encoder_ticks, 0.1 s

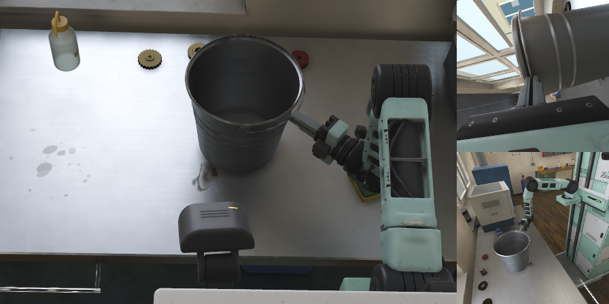R joints 2 72 -5 107 126 95 95, 781 5 238, 63 78 2, 0 3 -100, 4. Torso joints 926. Camera -279 238 1635, 57 -4 -82, -1 -100 5
2066,2862,1986,3266,3482,3123,3130,4,926

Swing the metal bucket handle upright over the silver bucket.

2038,2814,1953,3302,3491,3086,3118,6,926
